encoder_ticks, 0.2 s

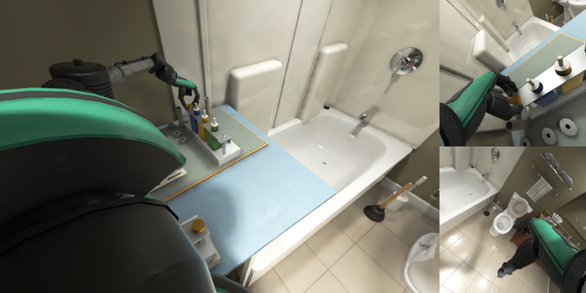R joints 96 72 -43 94 81 -107 16, 423 -420 512, 0 0 -100, 100 0 0, 96, tips 15 -12 123, 21 106 124, 4 106 125, -13 107 122, -28 104 102. L joints 72 83 -83 46 128 -56 -57, 421 700 150, 0 0 -100, -99 13 0, 28, tips 20 -24 124, 25 -69 126, 5 -66 125, -10 -41 57, -22 -40 52. Torso joints 355. Base. Head 50 42. Camera 68 64 557, 46 56 -69, 76 -65 -2
3145,2873,1564,3112,2975,834,2229,96,15,-12,123,21,106,124,4,106,125,-13,107,122,-28,104,102,2869,2994,1109,2576,3500,1415,1398,28,20,-24,124,25,-69,126,5,-66,125,-10,-41,57,-22,-40,52,355,0,0,2048,2612,2527

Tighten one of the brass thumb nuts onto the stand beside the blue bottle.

3145,2872,1564,3113,2974,833,2230,96,15,-12,123,21,106,124,4,106,125,-13,107,122,-28,104,102,2866,2995,1109,2574,3504,1415,1395,31,16,-24,124,25,-70,125,6,-70,125,-10,-40,62,-21,-39,56,355,0,0,2048,2611,2526
